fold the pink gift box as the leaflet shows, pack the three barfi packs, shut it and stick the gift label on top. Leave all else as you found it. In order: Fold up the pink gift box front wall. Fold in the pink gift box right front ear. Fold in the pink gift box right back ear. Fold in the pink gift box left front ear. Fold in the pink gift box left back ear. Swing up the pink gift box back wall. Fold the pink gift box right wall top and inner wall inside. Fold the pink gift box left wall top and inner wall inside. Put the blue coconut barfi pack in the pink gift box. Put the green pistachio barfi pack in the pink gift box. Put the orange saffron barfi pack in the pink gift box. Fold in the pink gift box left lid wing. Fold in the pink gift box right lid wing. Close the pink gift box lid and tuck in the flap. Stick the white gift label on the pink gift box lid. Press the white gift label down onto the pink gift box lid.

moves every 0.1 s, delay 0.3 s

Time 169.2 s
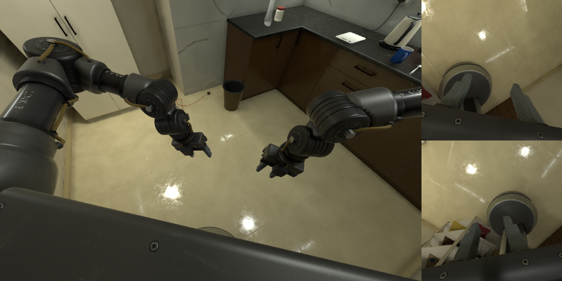C554 R547630308480598508591521463040e616536302 L490636329534594505593467481067e410550340 E511554

B500500555
R498499501 B500500563
B500500570
L499499499 B500500575
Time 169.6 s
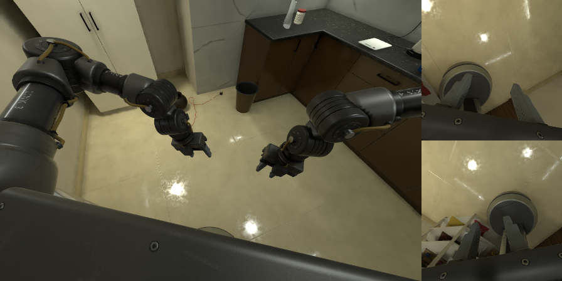C554 R546630308480598508591521463040e617536300 L489636329534594505593467481067e412550341 E511554

B500500577
B500500578
L500500500 B500500576
B500500572
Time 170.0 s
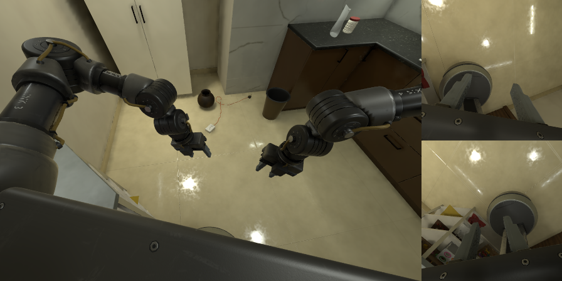C554 R546629308480598508591521463040e618536299 L489636329534594505592467481067e413550342 E511554

B500500568
R500500499 B500500559
B500500551
B500500540
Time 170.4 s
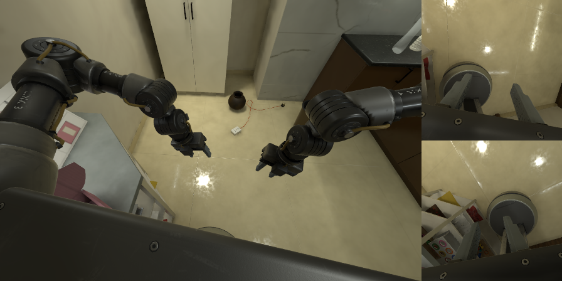C554 R547629308481598508591521463040e618536299 L490636329534594505592467481067e413550341 E511554

B500500528
R502500499 L502500500 B500500516
B496500506
B485500500
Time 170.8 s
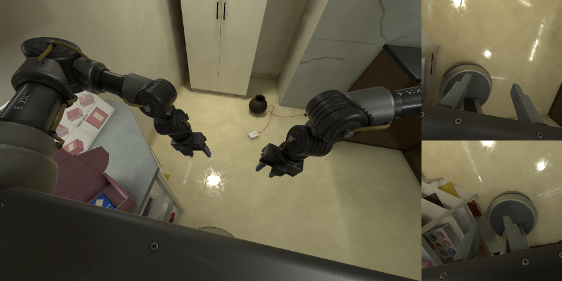C554 R547629308481598508591521463040e617536301 L490636329535594505592467481067e411550340 E511554

L501499498 B470500499
B457500500
B450500500
B450500500
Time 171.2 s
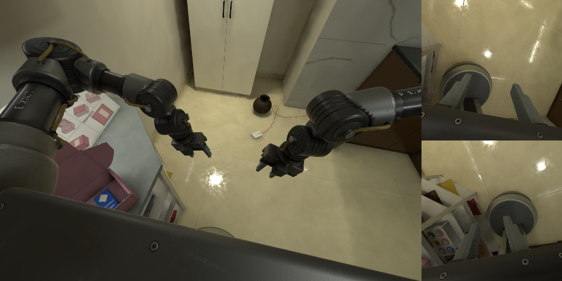C554 R547630307480598507591521463040e616536302 L490637328534594504593467481067e409550339 E511554

B457500500
B470500500
B487500501
B499500506
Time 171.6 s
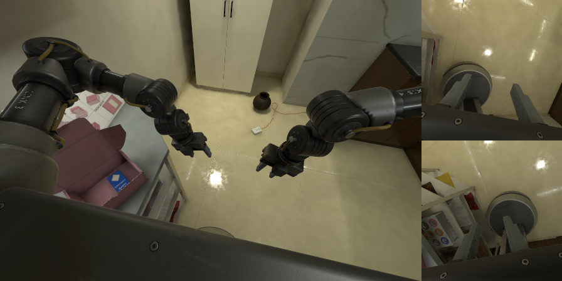C554 R547629309481598508591521463040e617536307 L490636330535594505592467481067e411550344 E511554

B503500516
B503500528
L498499498 B503500540
B504500550
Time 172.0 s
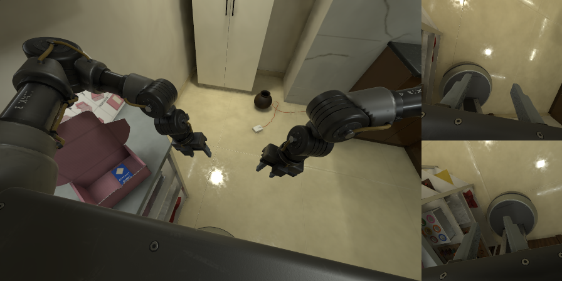C554 R547630308480598508591521463040e616536302 L490636329534594505593467481067e410550340 E511554

R498500500 B506500558
L499501502 B507501566
L499501502 B507501571
B507501574
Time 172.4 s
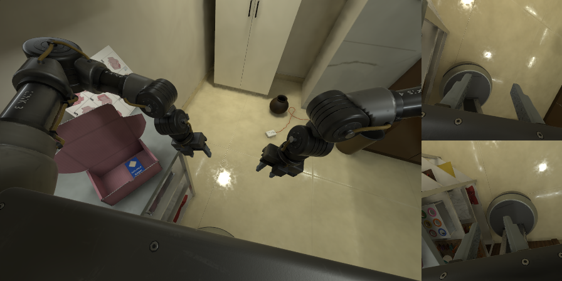C554 R547629309480598508591521463040e618536300 L490636329534594505592467481067e413550342 E511554

B507501578
B507501578
R499499500 B507501577
B507501575
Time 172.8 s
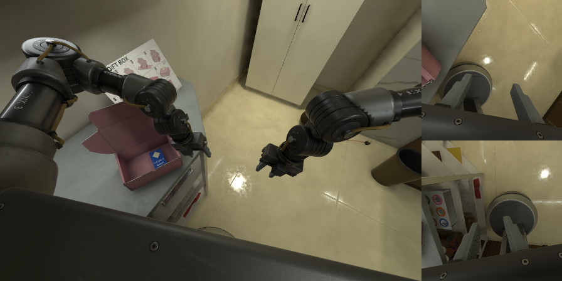C554 R546630308480598508591521463040e618536298 L489636329534594505593467481067e413550341 E511554

B506501568
R501500499 B506501563
B505501554
B504500545
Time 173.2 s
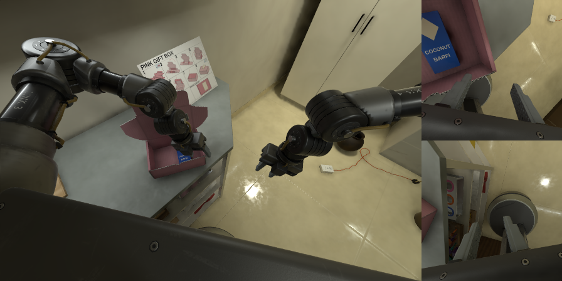C554 R546630308481598508591521463040e618536299 L489636329534594505592467481067e413550341 E511554

B503500536
R501500499 L502500500 B502500524
B501500512
R502500499
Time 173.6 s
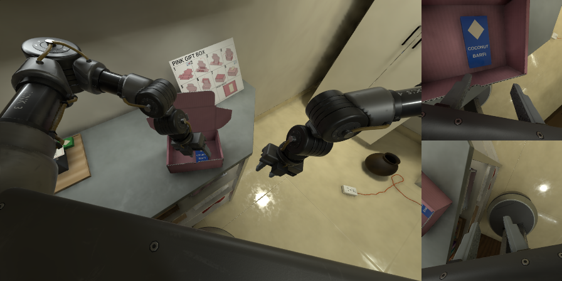C554 R547630308481598508591521463040e617536301 L490636329535594505592467481067e411550340 E511554

L502499499
hold
hold
R499499500
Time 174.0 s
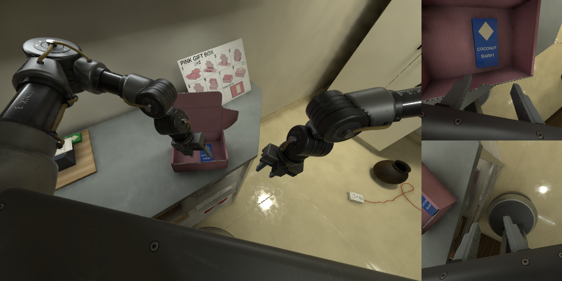C554 R547630308481598508591521463040e616536302 L490636329534594505592467481067e410550339 E511554

L499500500
hold
hold
L498500500500498500500
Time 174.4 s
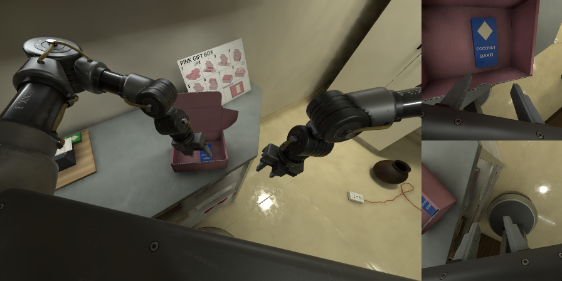C554 R547629308480598508591521463040e616536302 L490636329534594505592467481067e410550340 E511554

L486499501499490499500
L472498502497481498500
L463498502497475497500
L460498502497473497500
L460498502496474497500
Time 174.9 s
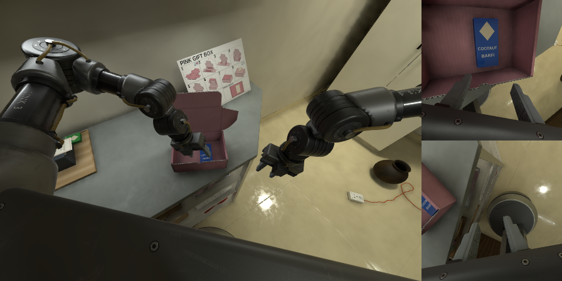C554 R547629308480598508591521463040e616536302 L488636329534594506593467486067e407550339 E511554

L461498503496474498503
L461499503496473498500e465496478
L461500504495473498500
L459500505493474499500
